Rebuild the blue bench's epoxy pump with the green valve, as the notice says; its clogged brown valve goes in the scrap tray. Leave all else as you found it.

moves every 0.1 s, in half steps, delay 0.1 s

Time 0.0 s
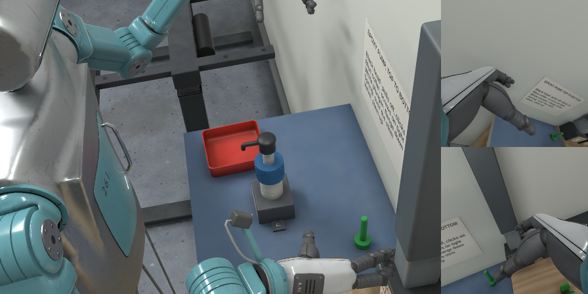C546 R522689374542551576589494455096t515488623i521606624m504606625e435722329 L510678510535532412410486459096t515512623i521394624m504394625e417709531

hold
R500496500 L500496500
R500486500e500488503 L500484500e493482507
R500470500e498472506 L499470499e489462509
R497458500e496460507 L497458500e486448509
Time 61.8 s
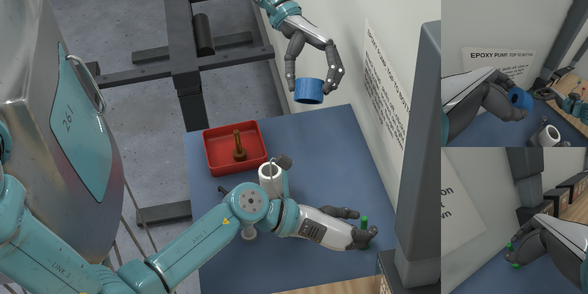C546 R534722408566556550560500420014t515526624i515567625m507544574e432690358 L517688463481557420403500523045t515484624i521424625m504424625e437648533

hold
Ri500495500
Rt500503500i500495500
Rt500503500i501495500
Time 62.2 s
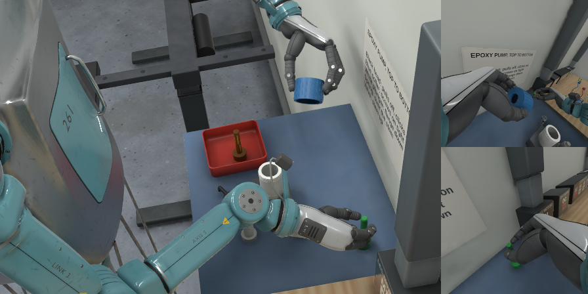C546 R534722408566556550560500420008t515530624i515563625m507544574e432690358 L517688463481557420403500523045t515484624i521424625m504424625e437648533

Ri501495500
Rt500503500i501495500
Rt499503500i500495500
Rt499500500i500499499
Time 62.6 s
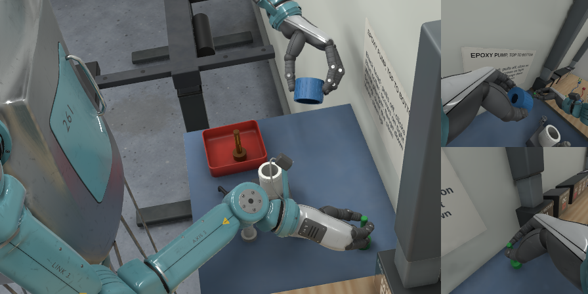C546 R534722408566556550560500420003t515533624i516558626m507544574e432690358 L517688463481557420403500523045t515484624i521424625m504424625e437648533

Rt500504499i500495498m500500499
Rt501508498i501492497m500500497 Lt501478495
Rt501510497i501491497
R500494500m500500497
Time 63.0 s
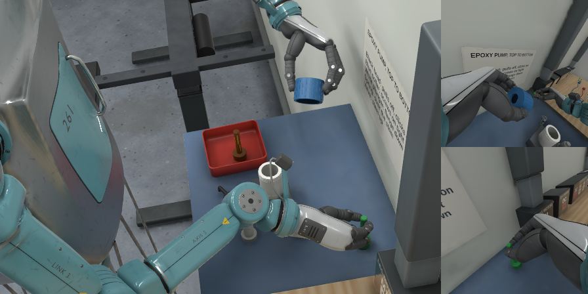C546 R534722408566556550560500420002t515533624i516556625m507544573e432690358 L517688463481557420403500523045t515484624i521424625m504424625e437648533

R500484500t501510497i502490497m500500497
R496472502500498500500m500500497
R489462506500492500500m500500497e504498474
R475452516500484500500e505496461
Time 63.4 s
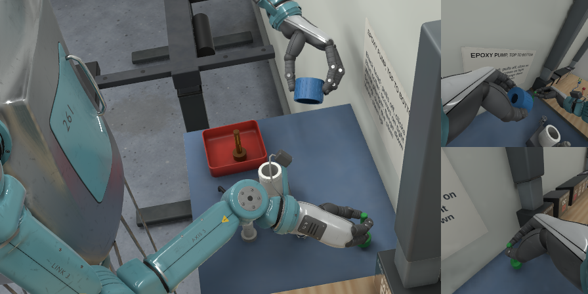C546 R533718409566556550561500421001t515534624i517556625m507544569e432690356 L517688463481557420403500523045t515484624i521424625m504424625e437648533

R461442527500478500500m500500497e498496460
R444436536500476500500e488500465
R435438544500474500500m500500497e487500470
R429442547500472500500
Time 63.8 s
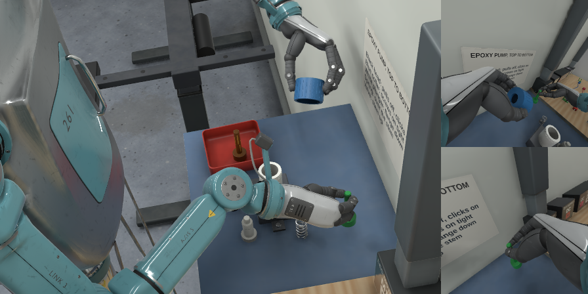C546 R524706415557556560572500431001t515534624i517556626m507544566e430690348 L517688463481557420403500523045t515484624i521424625m504424625e437648533

R428446548500472500500m500501497
R425452551500472500500
R424456553501472501500e494500489
R428466548501474501500e497500492
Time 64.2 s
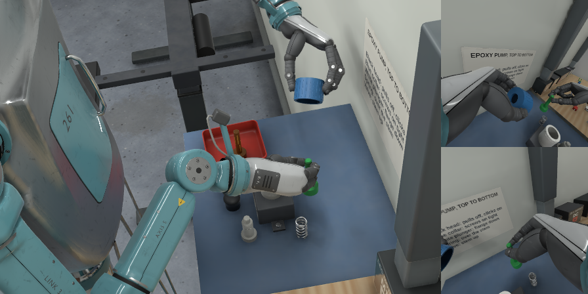C546 R508696425545556570584500446002t515534624i517556626m507545563e428690346 L517688463481557420403500523045t515484624i521424625m504424625e437648533

R437478544500476500500e496500496
R454492531500482500500e493502496
R473506519500490500500e494500495
R489512506500494500500e494500495
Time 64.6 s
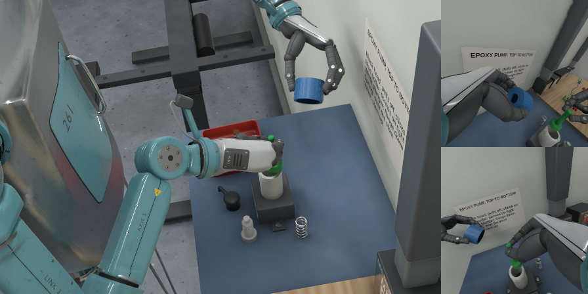C546 R496692433534556575591500459002t515534624i517556626m507545563e427690345 L517688463481557420403500523045t515484624i521424625m504424625e437648533

Re497500497
hold
Lt500478496
hold
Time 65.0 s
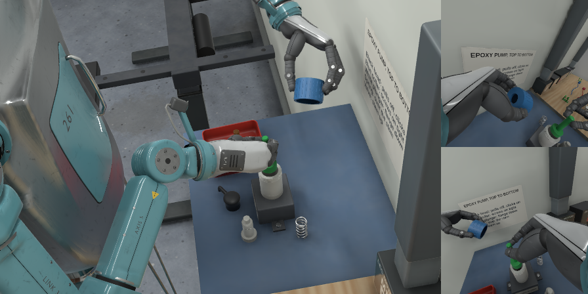C546 R495693434532556576592500461002t515534624i517556626m507545563e426691344 L517688463481557420403500523045t515484624i521424625m504424625e437648533

hold
R501504501
R501508501501500501500
R501512501t502510497
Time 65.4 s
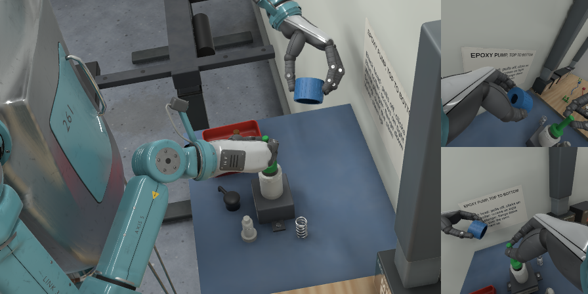C546 R495694434532556576592500461002t515534624i517556626m507545563e426691345 L517688463481557420403500523045t513484624i521424625m504424625e437648533

R501512501
R500514500
R500514500
R500514500
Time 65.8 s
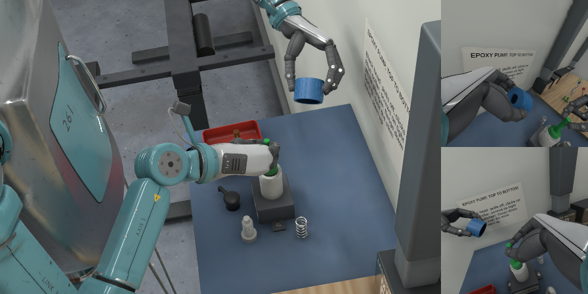C546 R495696434532556576592501461002t516534624i517556626m507545563e425691344 L517688463481557420403500523045t513484624i521424625m504424625e437648533

R500516500 Lt503478496
hold
R500508500
hold
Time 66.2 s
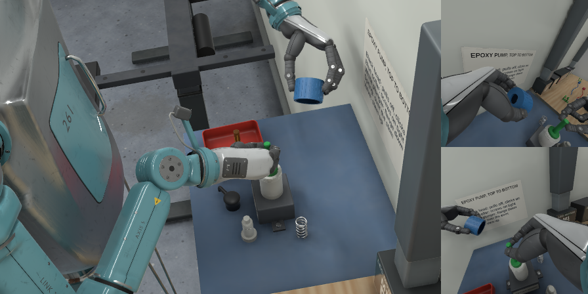C546 R495698434532556577592501461002t516534624i517556626m507545563e425691344 L517688463481557420403500523045t514484624i521424625m504424625e437648533

hold
hold
R499512499t501515495i502485494
R499522499t502520493i503481492
R500528500e496500496
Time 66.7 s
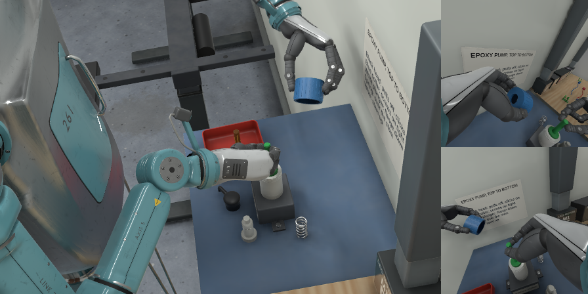C546 R495700434532556577592501461001t517534624i519556626m507545563e424691344 L517688463481557420403500523045t514484624i521424625m504424625e437648533

R500528500i501480491e498500496
R501528499e496500496
R501528499501500501500e493502499
R503530500e492502501
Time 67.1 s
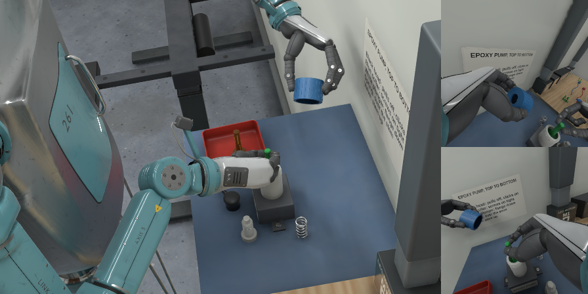C546 R495704434532555577592501461001t518534624i521555626m507545563e423691343 L517688463481557420403500523045t514484624i521424625m504424625e437648533

R500530500e492502501
R500528500e493500502
R500524500e494500500
R500510500e499500501
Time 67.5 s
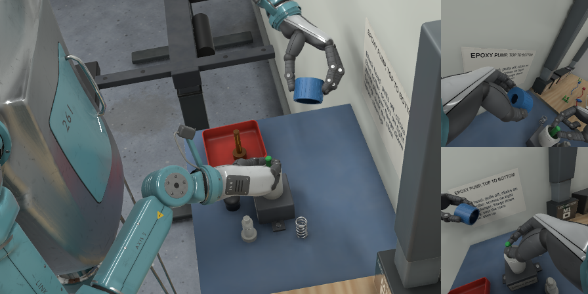C546 R495709434532555577592501461001t518535624i521555626m507545563e422691343 L517688463481557420403500523045t514484624i521424625m504424625e437648533

R500498500e501500501
Re501500501
Rt501520493
hold
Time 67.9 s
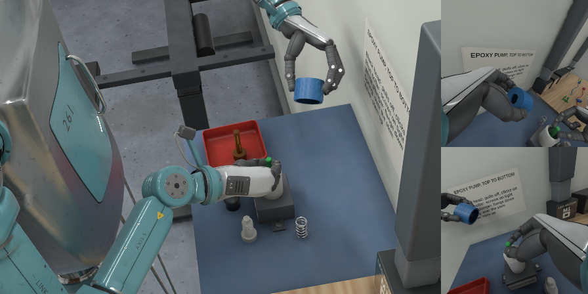C546 R495708434532555577592502461000t518535624i521555626m507545563e422691343 L517688463481557420403500523045t514484624i521424625m504424625e437648533

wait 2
R501498501t501510497i498488495
Rt500501500i500500501
Rt500499500i501501500
R500498500t501499500i502501500
Rt501498500i501501499
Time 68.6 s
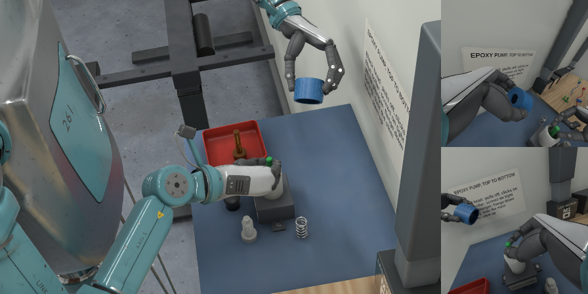C546 R495708434532555577592502461004t518533624i521558626m507545563e422691343 L517688463481557420403500523045t514484624i521424625m504424625e437648533

Rt500498499i500502499
R500500500t499495499i498507499m500499504
Rt498497500i497506500m500499506
Ri496504500m499500507
